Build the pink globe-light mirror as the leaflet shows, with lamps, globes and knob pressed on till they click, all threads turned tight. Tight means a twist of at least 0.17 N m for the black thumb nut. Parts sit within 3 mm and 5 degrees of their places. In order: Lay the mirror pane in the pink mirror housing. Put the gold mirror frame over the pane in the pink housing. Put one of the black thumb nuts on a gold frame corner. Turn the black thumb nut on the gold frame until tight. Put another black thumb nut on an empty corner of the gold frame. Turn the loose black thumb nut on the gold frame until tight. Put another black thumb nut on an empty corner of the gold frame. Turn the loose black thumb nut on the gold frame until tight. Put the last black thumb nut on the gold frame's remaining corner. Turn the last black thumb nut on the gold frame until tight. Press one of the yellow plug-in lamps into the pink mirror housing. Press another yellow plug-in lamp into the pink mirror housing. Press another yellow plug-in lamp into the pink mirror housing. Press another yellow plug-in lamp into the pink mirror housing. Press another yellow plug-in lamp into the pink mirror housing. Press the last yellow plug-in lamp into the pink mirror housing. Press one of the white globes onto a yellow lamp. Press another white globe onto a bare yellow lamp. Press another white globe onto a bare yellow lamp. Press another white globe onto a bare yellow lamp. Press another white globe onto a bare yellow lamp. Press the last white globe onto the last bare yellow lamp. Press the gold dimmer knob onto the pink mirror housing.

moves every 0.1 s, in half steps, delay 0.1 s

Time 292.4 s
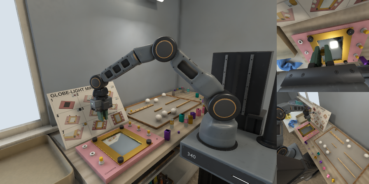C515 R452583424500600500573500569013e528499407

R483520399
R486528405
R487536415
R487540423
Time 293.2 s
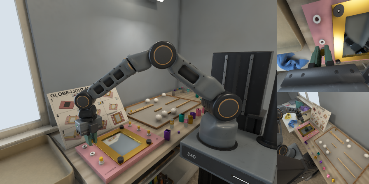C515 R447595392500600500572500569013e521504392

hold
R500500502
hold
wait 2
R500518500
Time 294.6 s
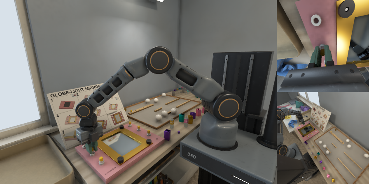C515 R447603392499600500572500569013e518508392

R500532500500500498500
R498534502
R498532502
hold
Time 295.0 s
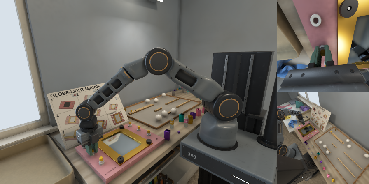C515 R447605392499600500572501569013e517509392

hold
R500524502
R500514502
R500504500
R500496500
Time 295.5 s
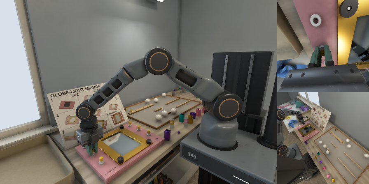C515 R447605392500600500572500569013e517509392

hold
hold
R500494502500500500519
hold
hold
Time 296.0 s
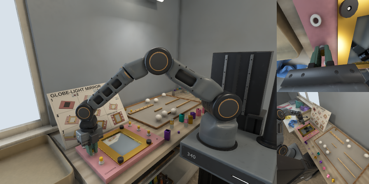C515 R447605392500600500572500569013e518509392

hold
hold
hold
hold
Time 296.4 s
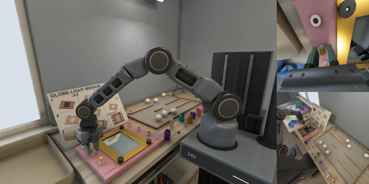C515 R447604392500600500572500569032e518508392

hold
R500476498
R500448500
R505420508
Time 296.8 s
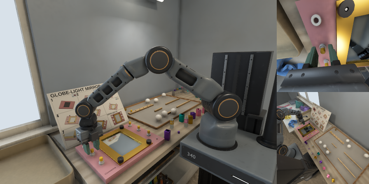C515 R447599392500600500572500569032e519506392

R514410521
R528422546
R544446570
R554474588
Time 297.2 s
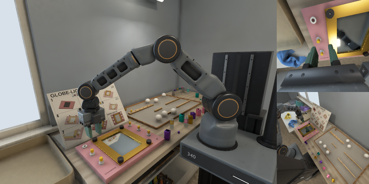C515 R452584401500600500572500569032e528497396

R556490591
R558500593
R558500595
R560500595
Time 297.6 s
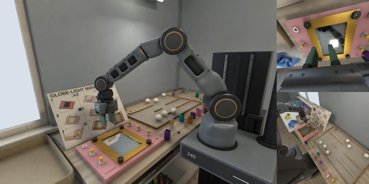C515 R464583420500600500572500569032e536491403

R558500595
R558500593
R558500593
R558500595
